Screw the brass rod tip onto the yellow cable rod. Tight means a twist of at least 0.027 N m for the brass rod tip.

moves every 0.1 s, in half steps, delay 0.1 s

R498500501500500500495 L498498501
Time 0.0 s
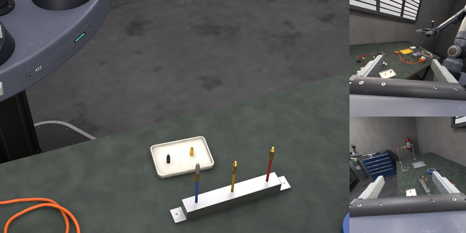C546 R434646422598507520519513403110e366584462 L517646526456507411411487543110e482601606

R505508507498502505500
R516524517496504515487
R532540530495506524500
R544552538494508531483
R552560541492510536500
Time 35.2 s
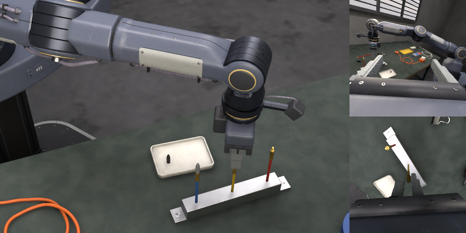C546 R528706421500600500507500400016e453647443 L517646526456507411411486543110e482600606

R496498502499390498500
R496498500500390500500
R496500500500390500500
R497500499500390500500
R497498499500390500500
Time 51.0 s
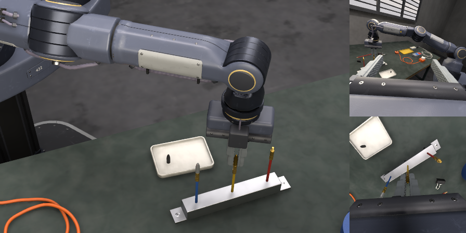C546 R528707421500600500593500464008e453648443 L517646526456507411411486543110e482600606

R496500500500614500500
R494498501500616500500
R494500501500616500500
R494500502500614500500
R494500502501616502500
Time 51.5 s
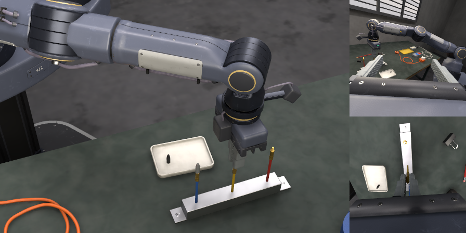C546 R529707421501600500516500401008e453647442 L517646526456507411411486543110e482600606

R494498502501616502500e505498511
R493498503500616500500
R493500505500614500500
R493500505501618502500
R493498505501616502500
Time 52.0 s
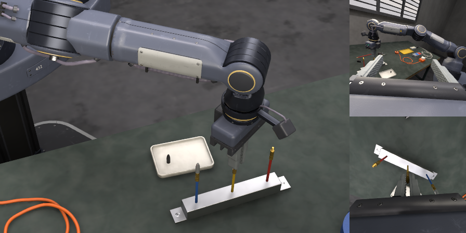C546 R529707420501600499422500437008e453646443 L517646526456507411411486543110e482600606

R493498505500614500500
R496500506502616499500
R496500506502616499500
R496498506502616499500
R496500506502616499500
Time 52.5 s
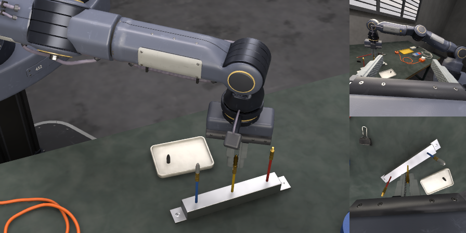C546 R528707420500600499411501545008e453645443 L517646526456507411411486543110e482600606

R498500505503618501500
R498498505503616501500e510508518
R498498505500610500500
R500498504499584498500
R500500504500554500510
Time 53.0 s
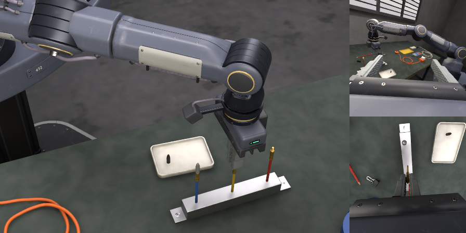C546 R528707421499600500481500598008e453645445 L517646526456507411411486543110e482600606

R499498503502528499508
hold
hold
R496500502499492498500
R496500502499454498500
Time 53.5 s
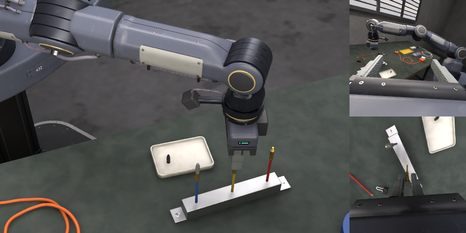C546 R528707421500600500499500600016e453645445 L517646526456507411411486543110e482600606

R496498500500414500500
R497498499500394500500
R496498500500392500500
R496498500500388500500
R496498500500388500500
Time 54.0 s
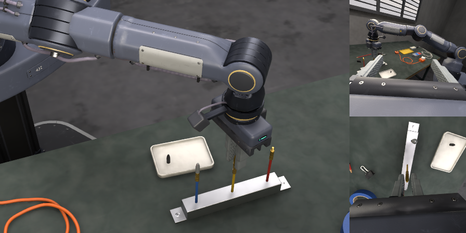C546 R528707421500600500428500569016e453646444 L517646526456507411411486543110e482600606

R497500499500388500500
R497498499500388500500
R496498502500390500500
R496498502500390500500
R496498500502388499500
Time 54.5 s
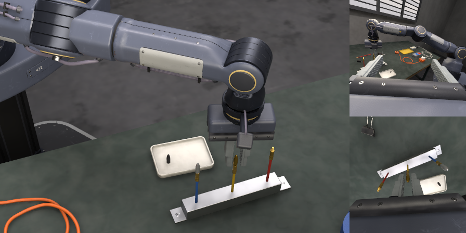C546 R528707421499600500406499467016e453647443 L517646526456507411411486543110e482600606

R496500500502388499500
R496500500499390498500
R497498499499390498500e503498503
R497498499500388500500
R498498501500390500500
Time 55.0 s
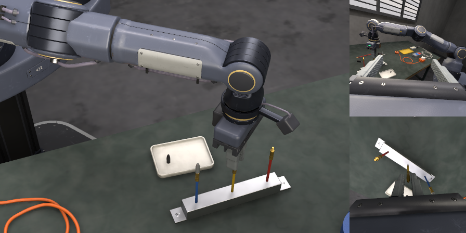C546 R528707421500600500468500405016e453647443 L517646526456507411411486543110e482600606

R496498502500390500500
R496498502502390499500
R496500500500392500500
R496500500500392500500
R496498500500390500500
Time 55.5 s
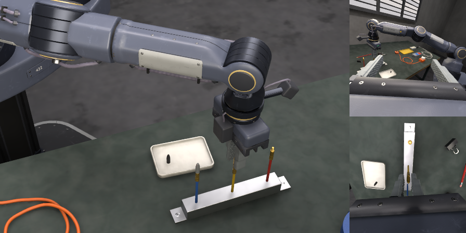C546 R528707421500600500562500422016e453647442 L517646526456507411411486543110e482600606

R496498500502390499500
R496500500500388500500
R496498500500388500500
R496498502500388500500
R496498502500390500485
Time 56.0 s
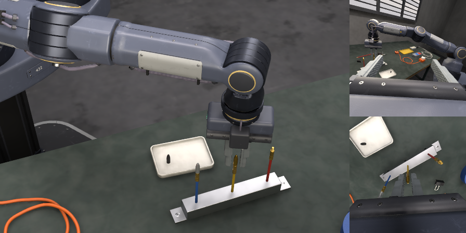C546 R528707421500600500598500520016e452648442 L517646526456507411411486543110e482600606

R496500502500390500500
R497498499500398500500
R497498499500432500500
hold
hold
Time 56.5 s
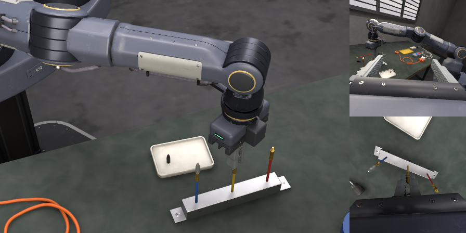C546 R528707421499600500563500578008e453649442 L517646526456507411411486543110e482600606

hold
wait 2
R498498501499546498500e503494503
R498498501499594498500
R498498501499616498500
R498498501500614500500
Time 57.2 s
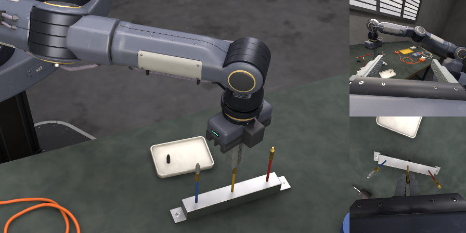C546 R528707421500600500589500545008e452648442 L517646526456507411411486543110e482601606

R498498501500616500500
R497498499500618500500
R496498500499616498500
R496498500499614498500
R496498500500616500500
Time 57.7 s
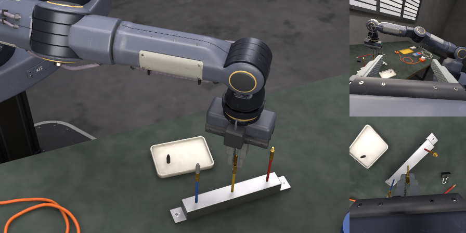C546 R529707421500600500584500445008e452648442 L517646526456507411411486543110e482600606

R494498501500614500500
R494498501500618500500e502492506
R494498501500618500500
R493498503501616502500
R493498503501616502500
